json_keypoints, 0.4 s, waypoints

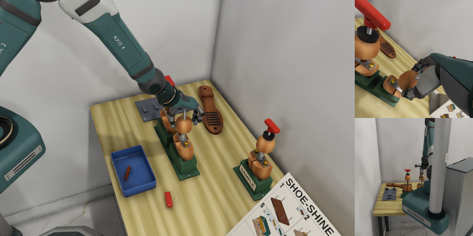R 468 -351 982, 0 0 -100, 74 -67 0, 59, tips 15 10 124, 21 84 126, 4 84 125. Base. Camera -188 -633 1687, 65 31 -69, 46 -89 4
{"arm": {"points": [468.5, -351.1, 1102.3, 439.1, -324.1, 982.3, 497.8, -377.6, 982.2], "thumb": [15.1, 9.6, 124.4], "index": [20.9, 84.1, 125.8], "middle": [4.2, 83.9, 125.4]}, "base": [0.0, 0.0, 0.000]}

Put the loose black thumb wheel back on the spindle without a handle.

{"arm": {"points": [465.7, -352.7, 1131.8, 436.5, -325.6, 1011.8, 494.9, -379.3, 1011.7], "thumb": [15.1, 9.9, 124.4], "index": [20.8, 84.2, 125.8], "middle": [4.3, 83.8, 125.5]}}
